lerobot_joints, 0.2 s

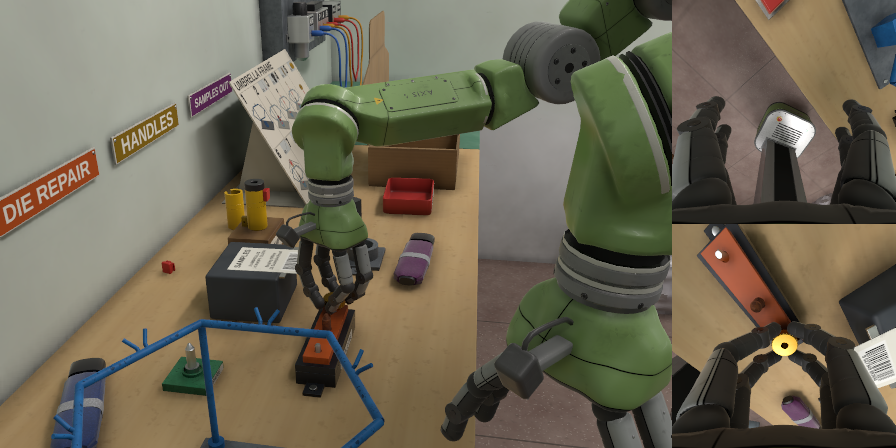R joints -2 -11 54 44 147 105 -155, 491 -183 60, -1 0 -100, 56 -83 0, 6, tips 18 -10 146, 18 12 147, -18 12 147, -18 -10 147. L joints 18 -22 52 82 131 138 -132, 437 297 178, 9 -3 -100, 44 -89 7, 126, tips 18 74 147, 18 -74 147, -18 -74 147, -18 74 147. Torso joints 794. Base. Camera 647 602 522, -18 -90 -40, -98 21 -3
{"right_j1.pos": -2.1, "right_j2.pos": -11.2, "right_j3.pos": 54.0, "right_j4.pos": 43.8, "right_j5.pos": 146.7, "right_j6.pos": 105.0, "right_j7.pos": -155.1, "right_grip.pos": 5, "right_thumb_x.pos": 18.4, "right_thumb_y.pos": -10.4, "right_thumb_z.pos": 146.2, "right_index_x.pos": 18.4, "right_index_y.pos": 11.7, "right_index_z.pos": 146.7, "right_middle_x.pos": -18.4, "right_middle_y.pos": 12.1, "right_middle_z.pos": 146.9, "right_ring_x.pos": -18.4, "right_ring_y.pos": -10.4, "right_ring_z.pos": 146.7, "left_j1.pos": 17.8, "left_j2.pos": -22.0, "left_j3.pos": 52.0, "left_j4.pos": 82.4, "left_j5.pos": 131.4, "left_j6.pos": 137.5, "left_j7.pos": -132.2, "left_grip.pos": 100, "left_thumb_x.pos": 18.4, "left_thumb_y.pos": 74.0, "left_thumb_z.pos": 146.6, "left_index_x.pos": 18.4, "left_index_y.pos": -74.1, "left_index_z.pos": 146.5, "left_middle_x.pos": -18.4, "left_middle_y.pos": -74.1, "left_middle_z.pos": 146.5, "left_ring_x.pos": -18.4, "left_ring_y.pos": 74.1, "left_ring_z.pos": 146.5, "t1.pos": 794.2, "forward.pos": 0.0, "left.pos": 0.0, "turn_left.pos": 0.0}

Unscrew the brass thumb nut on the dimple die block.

{"right_j1.pos": -2.1, "right_j2.pos": -11.2, "right_j3.pos": 54.0, "right_j4.pos": 43.9, "right_j5.pos": 146.7, "right_j6.pos": 105.0, "right_j7.pos": -154.9, "right_grip.pos": 5, "right_thumb_x.pos": 18.4, "right_thumb_y.pos": -13.4, "right_thumb_z.pos": 147.2, "right_index_x.pos": 18.4, "right_index_y.pos": 11.7, "right_index_z.pos": 145.7, "right_middle_x.pos": -18.4, "right_middle_y.pos": 13.0, "right_middle_z.pos": 147.0, "right_ring_x.pos": -18.4, "right_ring_y.pos": -12.4, "right_ring_z.pos": 146.7, "left_j1.pos": 17.9, "left_j2.pos": -22.0, "left_j3.pos": 52.0, "left_j4.pos": 82.4, "left_j5.pos": 131.4, "left_j6.pos": 137.5, "left_j7.pos": -132.2, "left_grip.pos": 100, "left_thumb_x.pos": 18.4, "left_thumb_y.pos": 74.0, "left_thumb_z.pos": 146.6, "left_index_x.pos": 18.4, "left_index_y.pos": -74.1, "left_index_z.pos": 146.5, "left_middle_x.pos": -18.4, "left_middle_y.pos": -74.1, "left_middle_z.pos": 146.5, "left_ring_x.pos": -18.4, "left_ring_y.pos": 74.1, "left_ring_z.pos": 146.5, "t1.pos": 794.2, "forward.pos": 0.0, "left.pos": -0.1, "turn_left.pos": 0.0}
